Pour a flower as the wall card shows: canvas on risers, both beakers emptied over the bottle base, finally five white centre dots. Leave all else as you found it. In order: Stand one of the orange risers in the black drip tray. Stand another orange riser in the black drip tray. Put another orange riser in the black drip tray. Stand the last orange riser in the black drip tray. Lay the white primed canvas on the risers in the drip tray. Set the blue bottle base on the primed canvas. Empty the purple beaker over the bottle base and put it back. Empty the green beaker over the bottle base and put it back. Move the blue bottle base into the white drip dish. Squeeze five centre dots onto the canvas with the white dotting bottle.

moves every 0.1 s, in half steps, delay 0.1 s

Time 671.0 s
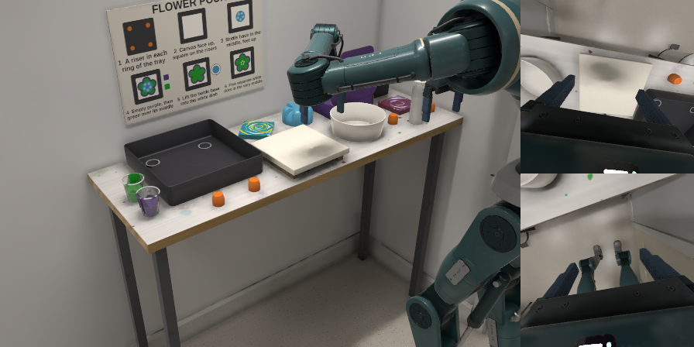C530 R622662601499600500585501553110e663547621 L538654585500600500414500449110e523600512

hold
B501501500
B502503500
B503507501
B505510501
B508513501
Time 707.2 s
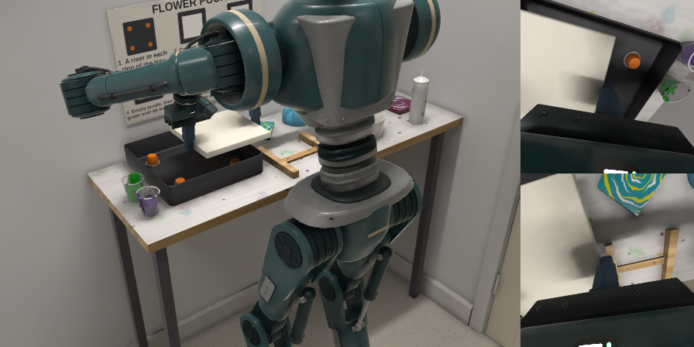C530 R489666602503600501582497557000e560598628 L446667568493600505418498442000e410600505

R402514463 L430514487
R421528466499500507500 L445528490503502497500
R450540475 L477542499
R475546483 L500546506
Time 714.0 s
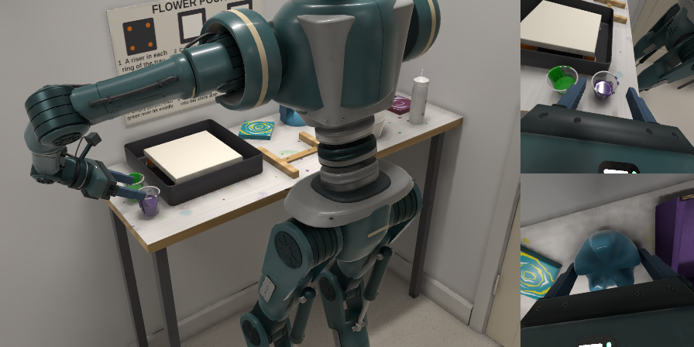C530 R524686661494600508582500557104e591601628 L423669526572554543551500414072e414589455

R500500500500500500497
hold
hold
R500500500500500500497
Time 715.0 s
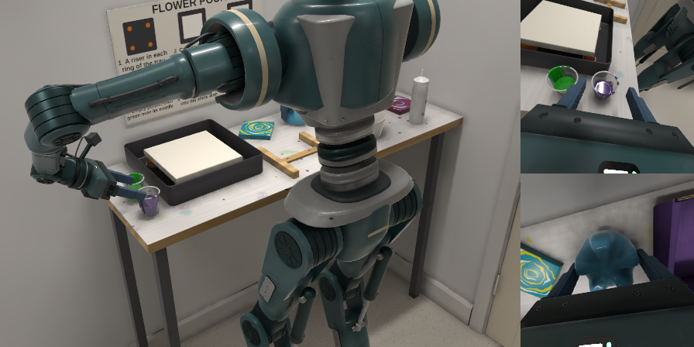C530 R524683661494600508582500557100e591600628 L423669526572554543551500414072e414590455

R457444461500490500500e484472510
R433452440500488500500e465482510
R418460424500488500500e450488509
R412468416498488499500e437498506
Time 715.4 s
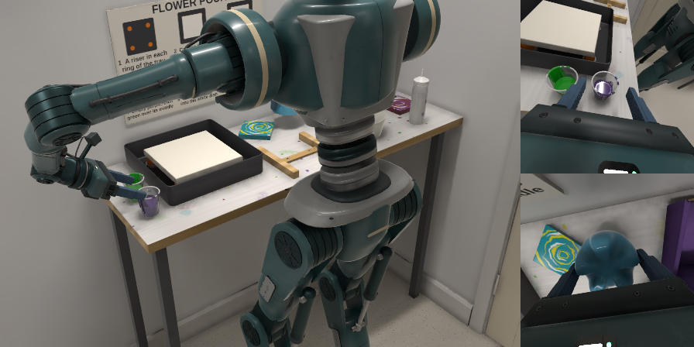C530 R513671651493599508578500562100e589595630 L423669526572554543551500414072e414589455

R410472414500490500500e428498504
R410476412500490500500
R410478412500488500500
R409478413500488500500
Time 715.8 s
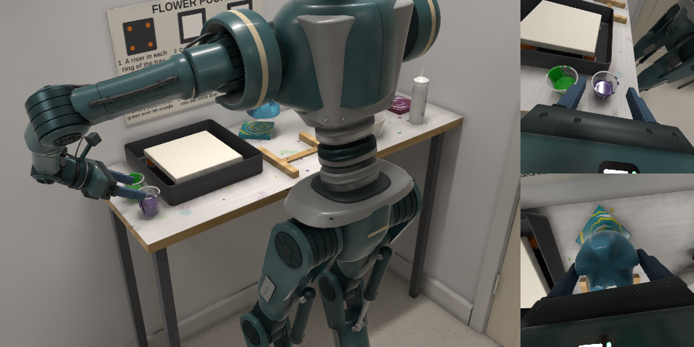C530 R494665632494600507573500569100e574595630 L423669526572554543551500414072e414590455

R408480410500490500500e405500481
R410482412500490500500e403496475
R410484412499490502500e400498466
R411488410499488502500e403500459
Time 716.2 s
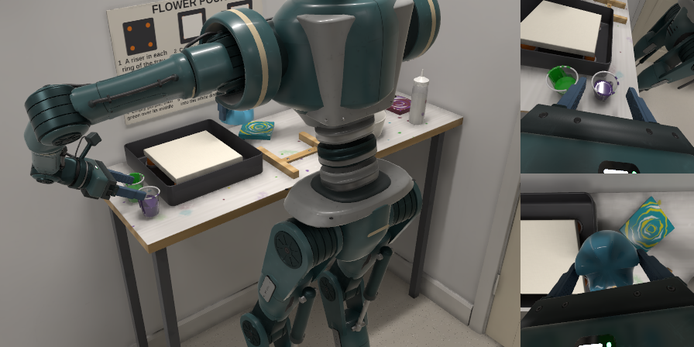C530 R472661610493600506566500575100e548595625 L423669526572554543551500414072e414589455

R410490409500488500500
R411494410502488501500
R413502411502488501500
R430516431499488502500
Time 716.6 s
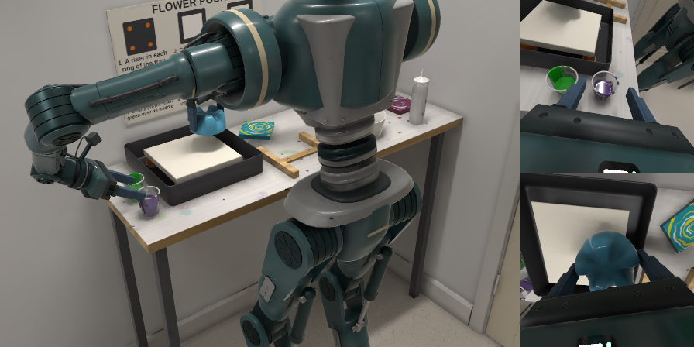C530 R456659593493600506560499580100e533595616 L423669526572554543551500414072e414589455

R450530451499490502500
R476544476e474514469
R492548491e490518484
R500532500
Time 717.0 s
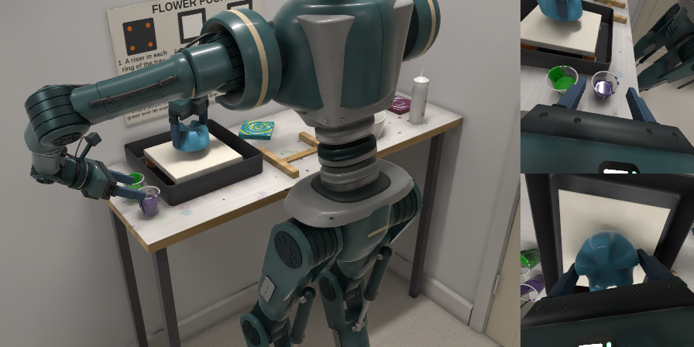C530 R447667583492600505556500583100e521598604 L423669526572554543551500414072e414589455

hold
R502502501500498500500
hold
R500500500500500500500
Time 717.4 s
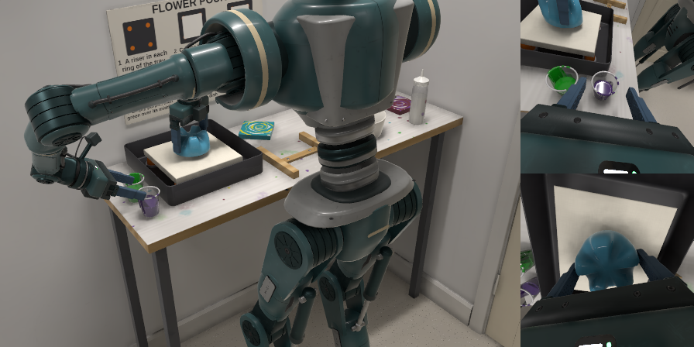C530 R447670584492600505555500583100e521600604 L423669526572554543551500414072e414590455

R500500503
R500508506
R499518507
R499520504
R499514502
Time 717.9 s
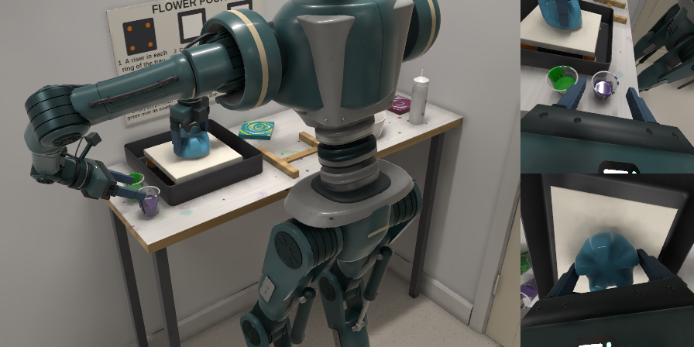C530 R447671584492600505556500583100e522601603 L423669526572554543551500414072e414590455

hold
R500502500
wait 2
R500502500501500498510
hold
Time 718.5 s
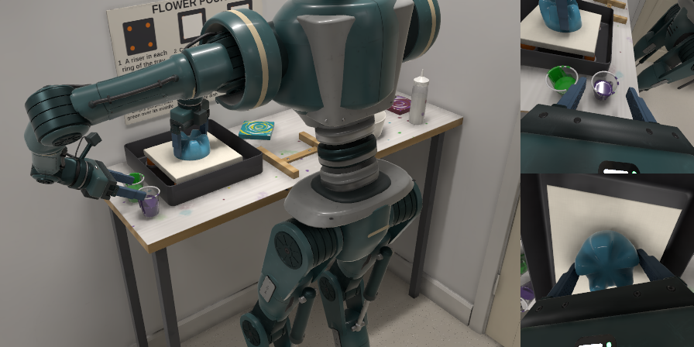C530 R446673585492600505556500583100e522602603 L423669526572554543551500414072e414590455

R500502500500500500500
hold
hold
hold
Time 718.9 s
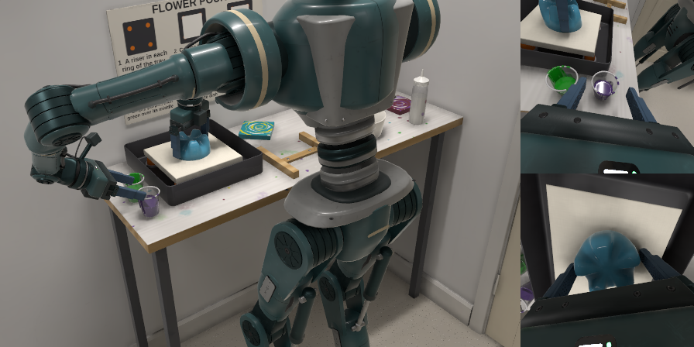C530 R446673585492600505555500583110e521603603 L423669526572554543551500414072e414590455

L510516506
L521532515
L530544520e491516526
L531548522
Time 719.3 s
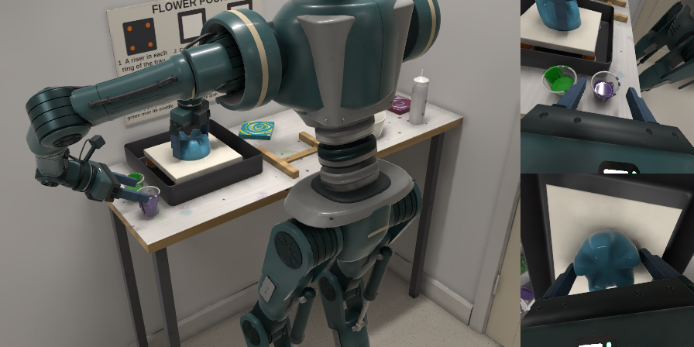C530 R446673585492600505556500583110e521603603 L426674528573554543551500414072e413592459

L530544520
L525540514
L518532510
L512522508
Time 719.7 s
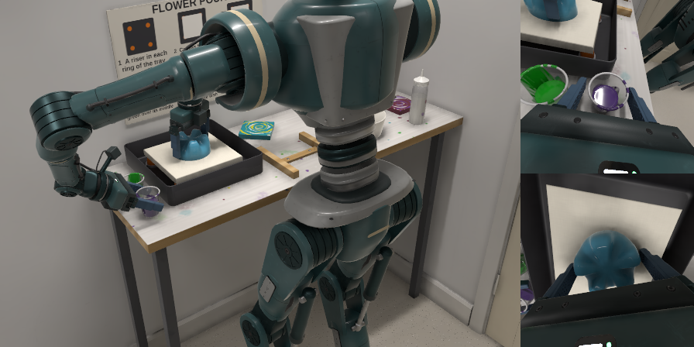C530 R446673585492600505556500583110e521603603 L432683532573554543551500414072e412597464

L505510504
hold
hold
L500500500500498500497
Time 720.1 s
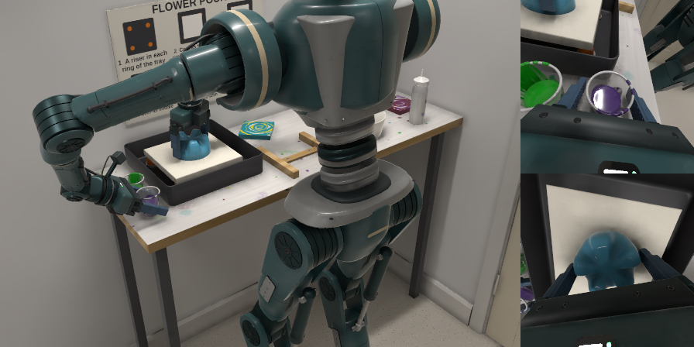C530 R446673585492600505556500583110e521603603 L433685532572554543551500414072e412598464

L500500500500498500496
hold
L500500500500500500497
hold
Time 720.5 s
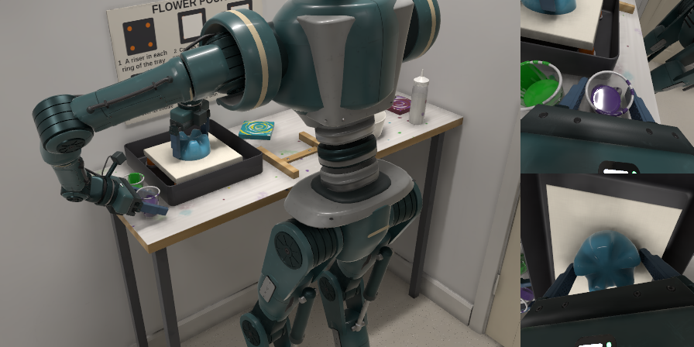C530 R446673585492600505556500583110e521603603 L433685532572554543552500414065e412597464

L500500500500500500497
hold
L500500500500500500497
hold
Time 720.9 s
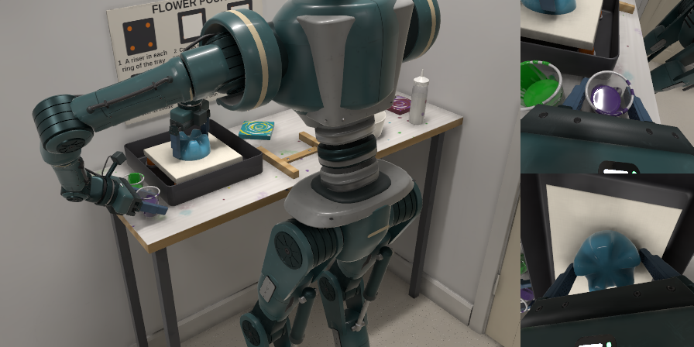C530 R446673585492600505556500583110e521603603 L433685532572554543552500414059e412597464

L500500500500500500497
hold
L500500500500500500497
hold
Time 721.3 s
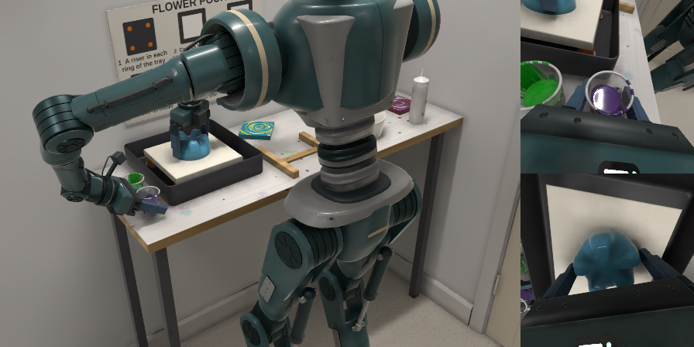C530 R446673585492600505556500583110e521603603 L433685532572554543552500414053e412597464

L500500500500500500497
hold
L500500500500500500497
hold
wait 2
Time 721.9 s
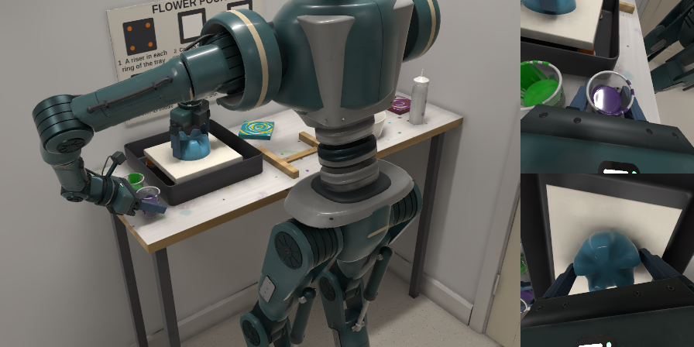C530 R446673585492600505556500583110e521603603 L433685532572554543552500414049e412597464

hold
R500476500 L500478500
R500450500 L499454502
R502428501500498500500 L496424507500502500500
R509420502500494500500 L496406520500504500500
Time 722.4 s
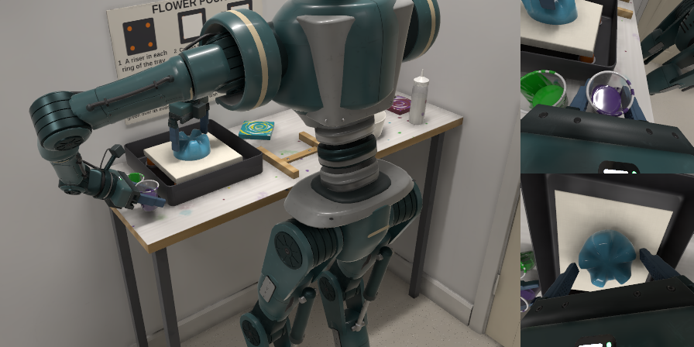C530 R446666585492600505555500583110e522600604 L433678533572554543551500414049e412595462

R532418509500482500500e524452539 L492412546500506500500
R562422517498472499500e553454559 L490428573500508500500
R588438523498466499500e576464568 L493452594500508500500
R604456526498464499500e590476567 L499470602500508500500
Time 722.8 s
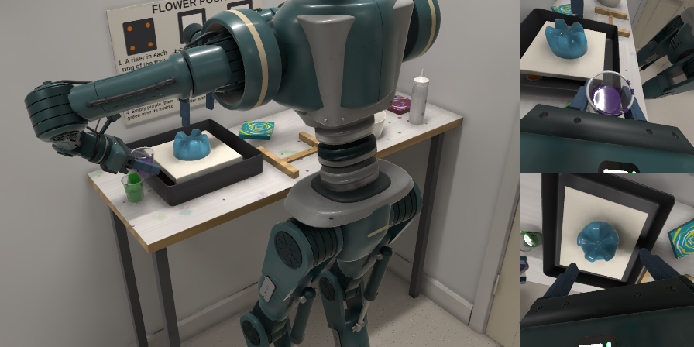C530 R458648588491599504539500592110e532589616 L431660547574554539547500412049e411591465

R616470528500466497500e598482561 L507484593500508500500
R617476530500466497500e609486554 L511490579499508504500
R617482530498466499500e612488544 L516496567491506519500
R619484531498468499500 L519498564486506538500
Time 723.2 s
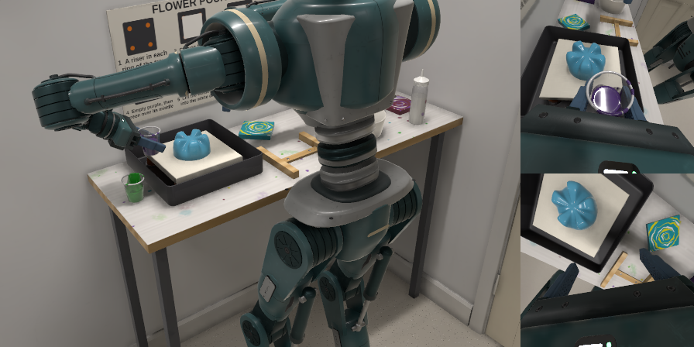C530 R479642593490600502518500598110e549586626 L433658563575557534542500409049e408593477

R620486529498468499500 L520500560482506551500e490458563
R618486528498470499500 L520500554480506557500e494450571
R616486528500472497500 L516504548477504560500e500452582
R611484527500472497500 L515506544480504560500e507452593
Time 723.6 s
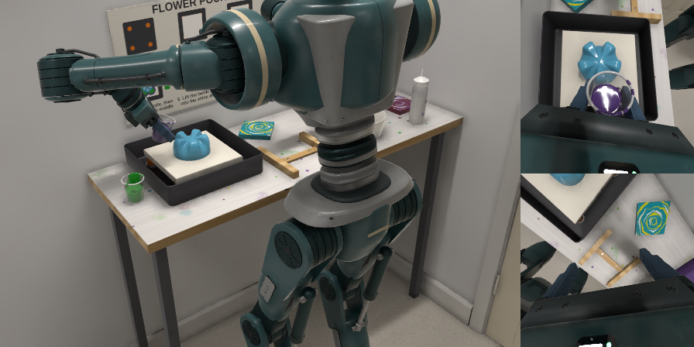C530 R508638601490599500492499600110e582583632 L438659576544588519536502407049e407584496

R591486520498478499500 L509508539485502548500e513460583
R565488514498486499500 L505510531490500536500
R532492506 L501508517494500519500
hold
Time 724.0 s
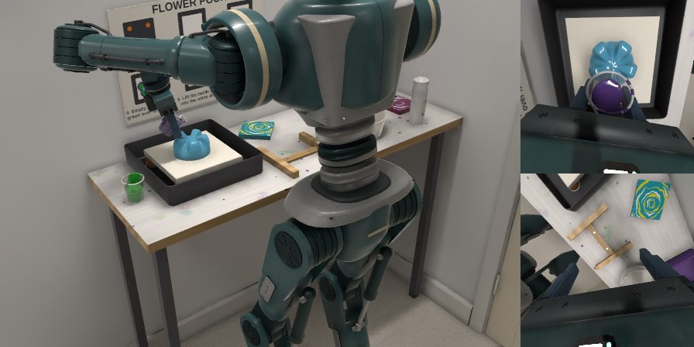C530 R522636604490600498481500598110e599582629 L439660583519598511534504406049e409578510

hold
R500502500
L500500500
hold
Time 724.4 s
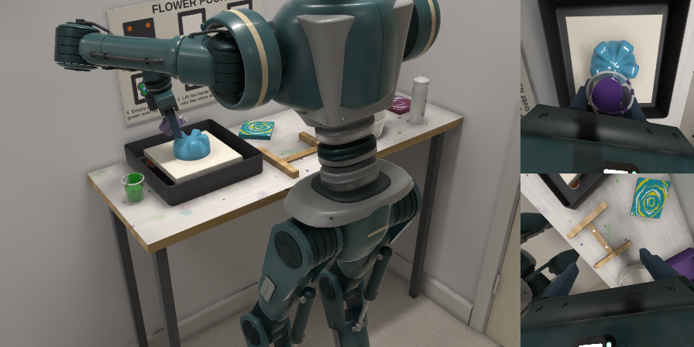C530 R522636604491600498481500598110e599582629 L439660583519598511534504406049e409578510

hold
R502502501
hold
R500500500
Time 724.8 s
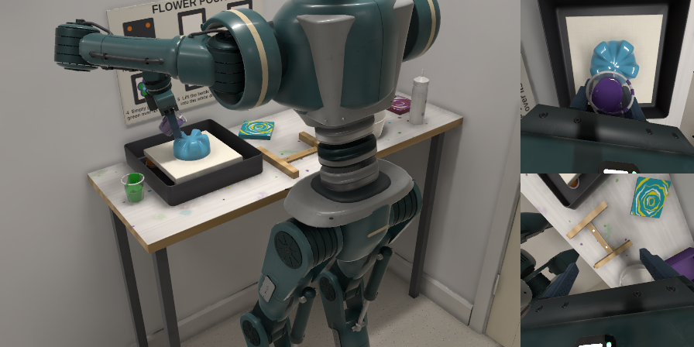C530 R522636604491600498481500598110e599582629 L439660583519598511534504406049e409578510

hold
hold
hold
hold
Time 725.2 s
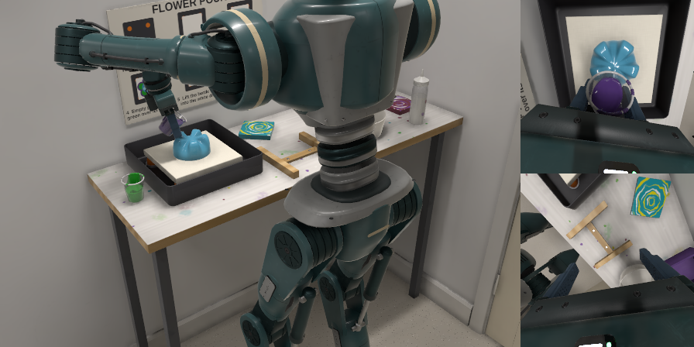C530 R522636604491600498481500598110e599582629 L439660583519598511534504406049e409578510

hold
hold
hold
hold
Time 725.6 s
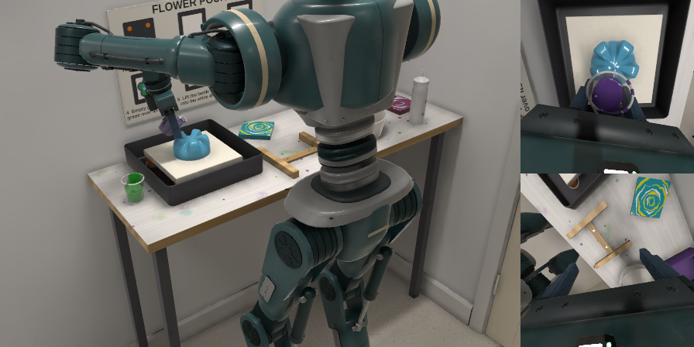C530 R522636604491600498481500598110e599582629 L439660583519598511534504406049e409578510

hold
hold
hold
hold
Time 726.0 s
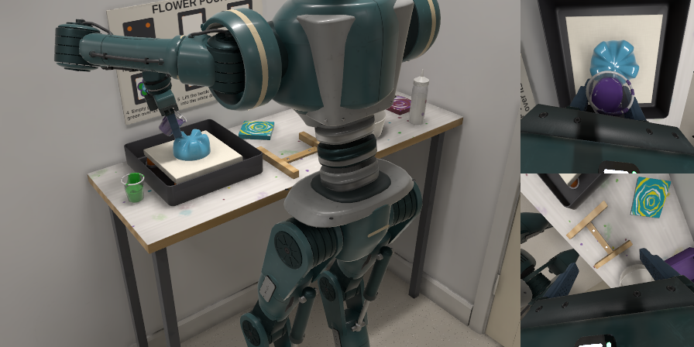C530 R522636604491600498481500598110e599582629 L439660583519598511534504406049e409578510

hold
hold
hold
hold
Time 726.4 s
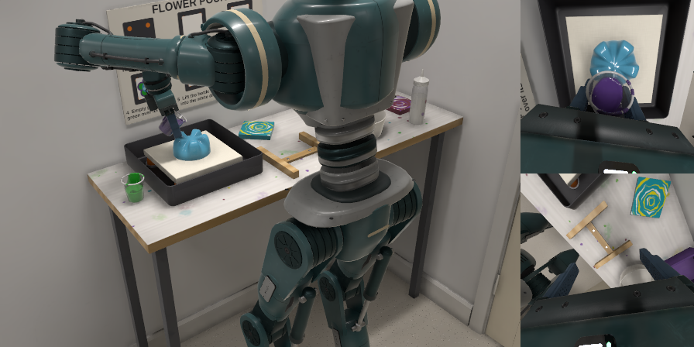C530 R522636604491600498481500598110e599582629 L439660583519598511534504406049e409578510

hold
hold
hold
hold
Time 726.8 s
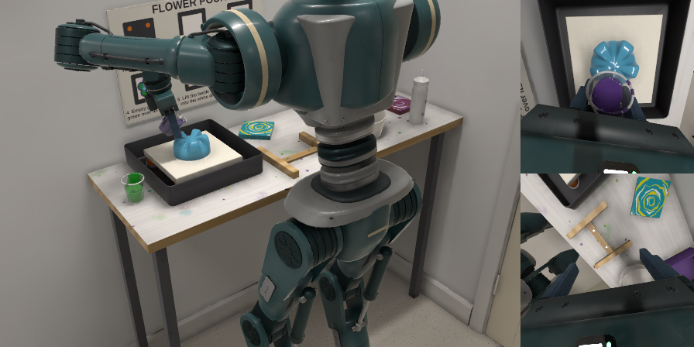C530 R522636604491600498481500598110e599582629 L439660583519598511534504406049e409578510

hold
hold
hold
hold
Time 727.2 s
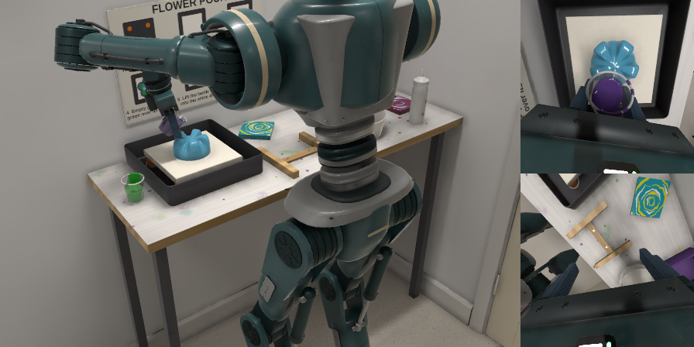C530 R522636604491600498481500598110e599582629 L439660583519598511534504406049e409578510

hold
hold
hold
hold
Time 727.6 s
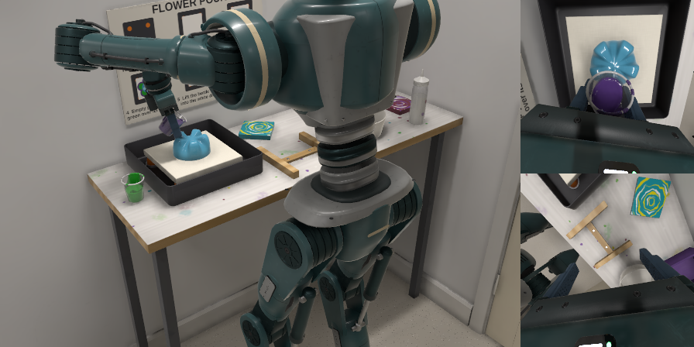C530 R522636604491600498481500598110e599582629 L439660583519598511534504406049e409578510

hold
hold
L500500500499500502500
L501500498496500510500
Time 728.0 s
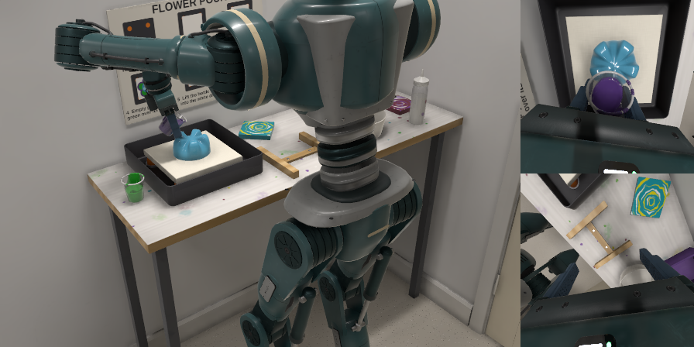C530 R522636604491600498481500598110e599582629 L439660583519598510534503406049e409578511

L500500497494500519500
L500500497493500523500
L498500496493500523500
L497500497492500525500
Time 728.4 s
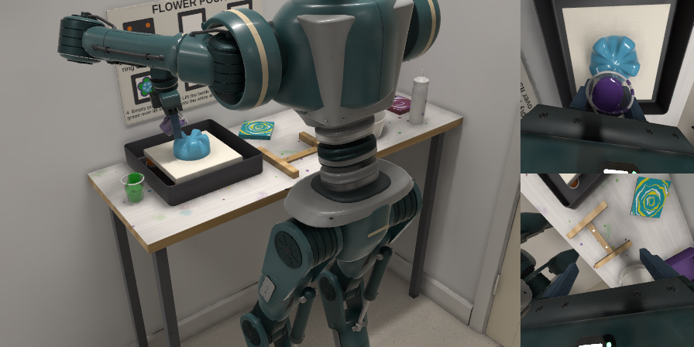C530 R522636604491600498481500598110e599582629 L439661582505600506534504406049e411575514

L496498499490500523500
L498498499492500522500
L498496499495500522500
L498498499495500515500
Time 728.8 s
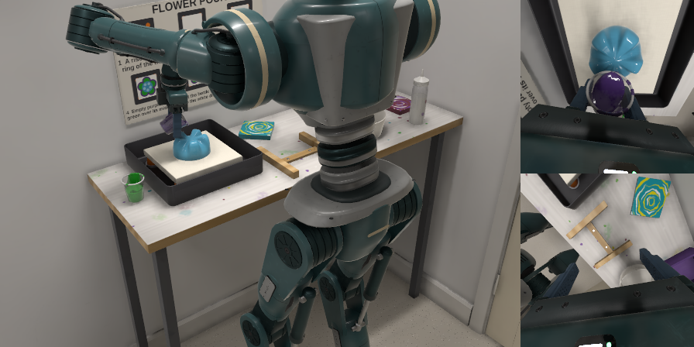C530 R522636604491600498481500598110e599582629 L438660582486599500533505406049e414572522

hold
hold
hold
hold
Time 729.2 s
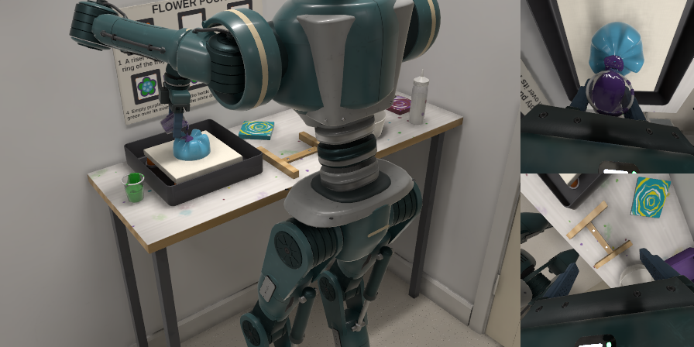C530 R522636604491600498481500598110e599582629 L438660582484599499533504406049e415571524

L498498499499500507500
L498496499495500515500
L498494499493500520500
L497494500493500520500e524486537
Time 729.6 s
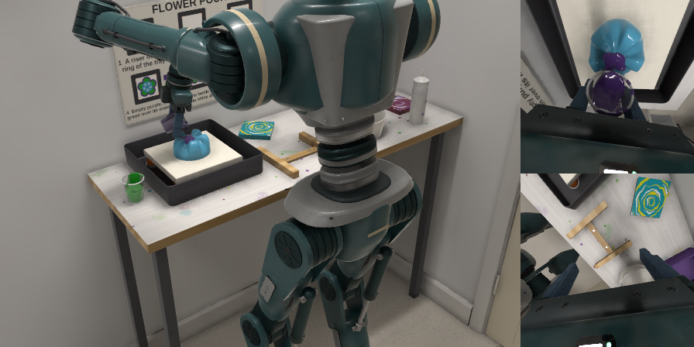C530 R522636604491600498481500598110e599582629 L437659582475597496532505405049e417570527

L498496499493500520500
L498496499493500520500
L500494500495500522500
L499494502495500522500
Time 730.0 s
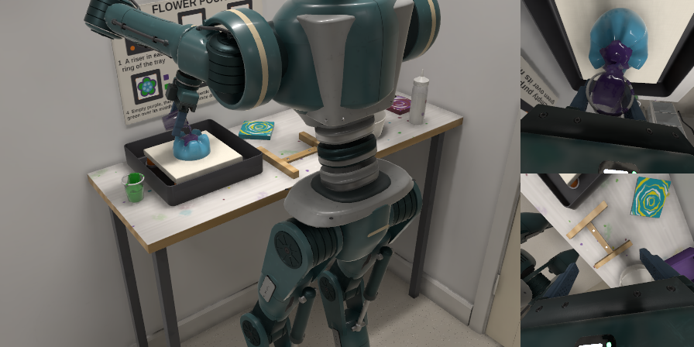C530 R522636604491600498481500598110e599582629 L437658582460591492531505405049e422568534

L500494500493500520500
L500494500493500520500
L500494500493500520500
L500494500492500522500
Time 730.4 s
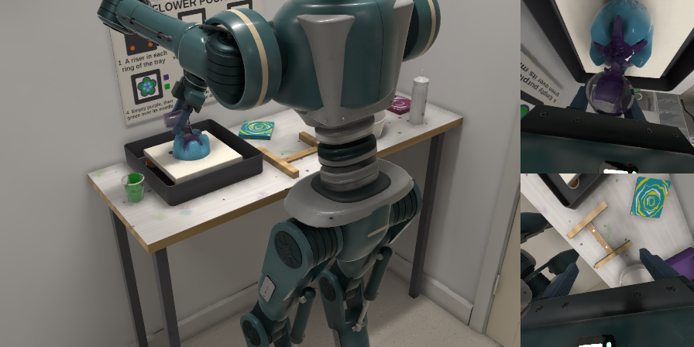C530 R522636604491600498481500598110e599582629 L437657582447584487531505405049e428567541

L501494498492500525500
L503492500492500528500
L504488501490500533500
L504486501487500536500
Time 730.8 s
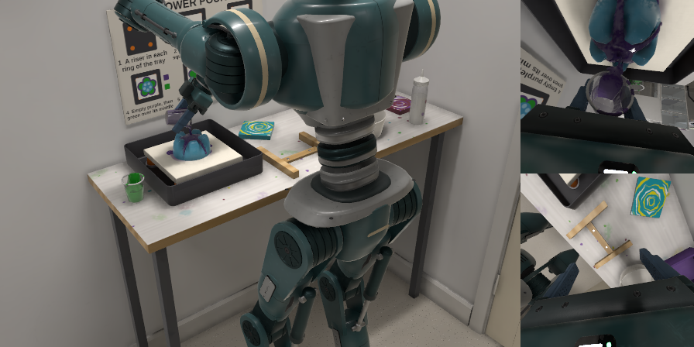C530 R522636604491600498481500598110e599582629 L437656582433572483530505405049e433568547

L506488502487500539500
L506488502487500539500
L506488502489500538500
L507488501490500533500
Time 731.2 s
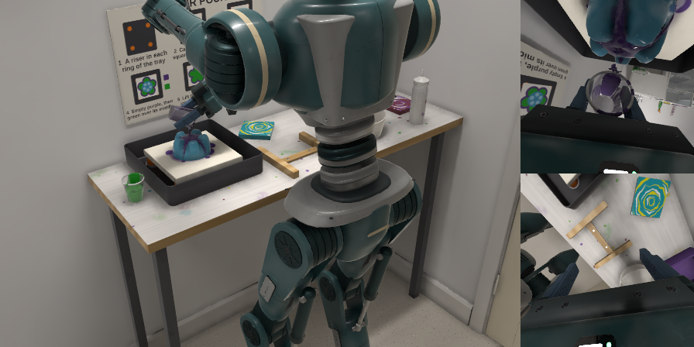C530 R522636604491600498481500598110e599582629 L438653582414545477528504404049e448574558

L504494501493500520500
hold
L498500499
L498500499500500500500
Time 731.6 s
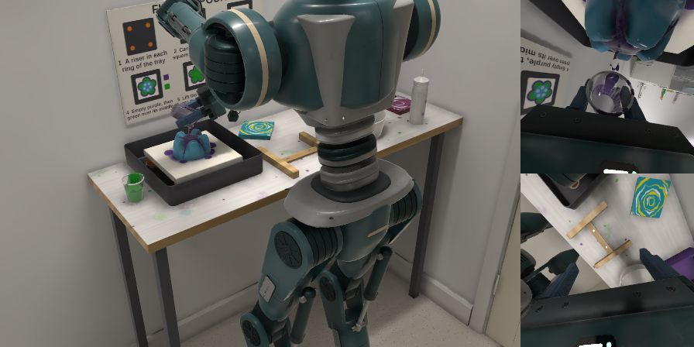C530 R522636604491600498481500598110e599582629 L439652582410536476528504404049e452576560

L500500500
hold
hold
hold
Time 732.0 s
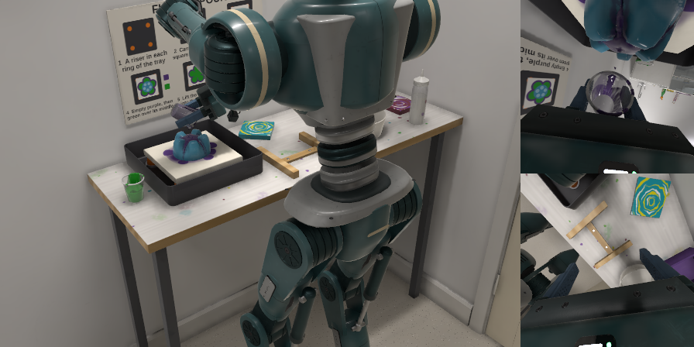C530 R522636604491600498481500598110e599582629 L439652582410536476528504404049e452576560

hold
hold
hold
hold
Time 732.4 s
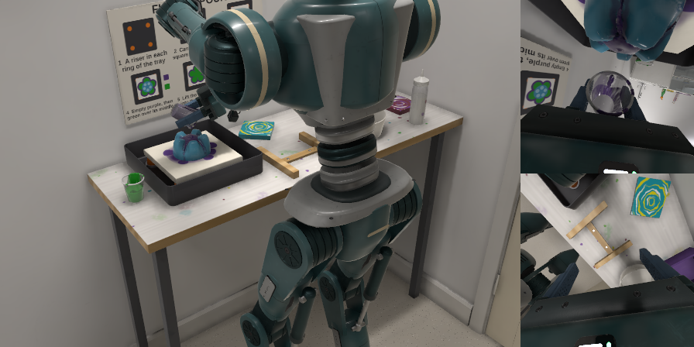C530 R522636604491600498481500598110e599582629 L439652582410536476528504404049e452576560

hold
L496506499507500480500
L491514498514500456500
L487520497520500438500
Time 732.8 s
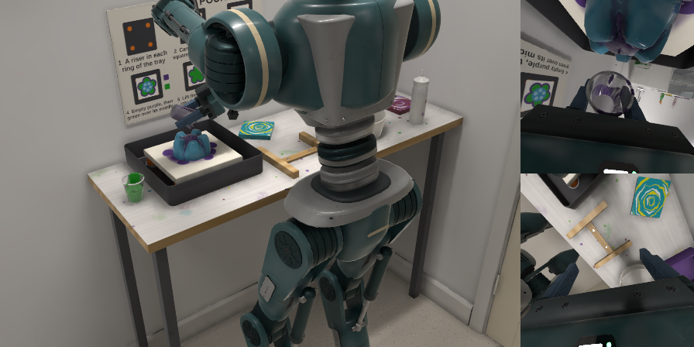C530 R522636604491600498481500598110e599582629 L439653582414546477528504404049e450575559

L491524498523500427500
L496524499526500424500
L500522500524500423500
L503520500524500423500
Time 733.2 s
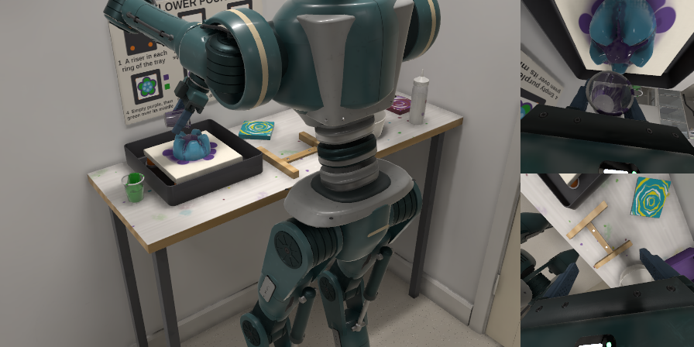C530 R522636604491600498481500598110e599582629 L437658582450586488531505405049e429568542

L506516502526500424500e425526385
L510510504524500426500e443536395
L511500502522500432500e458538405
L505486488515500455500
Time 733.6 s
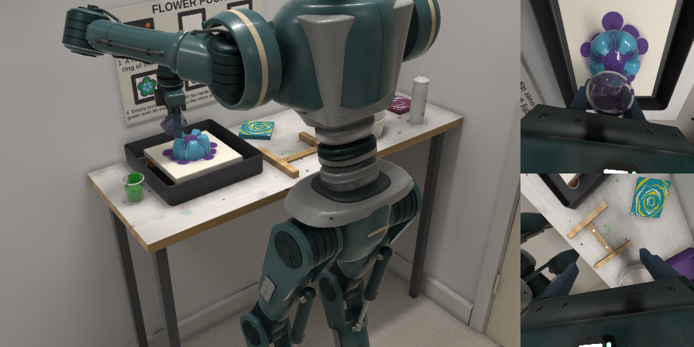C530 R522636604491600498481500598110e599582629 L439660582504600505534504406049e412573518

L498476469508500475500
L492478442508496478500
L487488417511492469500
L484502399515490455500
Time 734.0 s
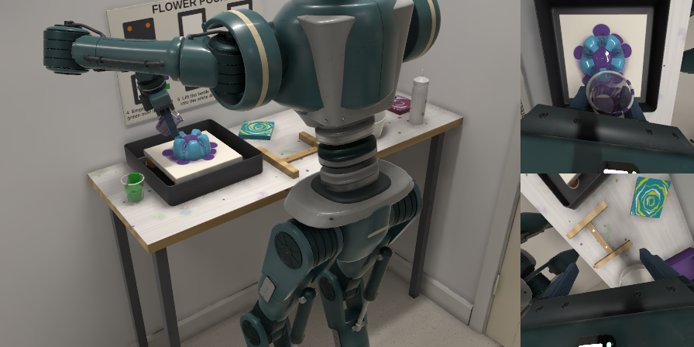C530 R522636604491600498481500598110e599582629 L438656573526595514536504407049e407576501

L485512389521488445500
L486520385524486439500
L486522388525486440500
L489522403523488449500
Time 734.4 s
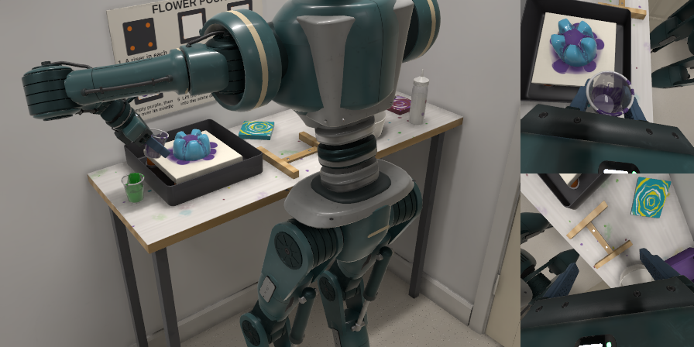C530 R522636604491600498481500598110e599582629 L435659550559574532546501411049e409584468

L492524424520492462500
L496538444511496481500
L497556458
L498568477
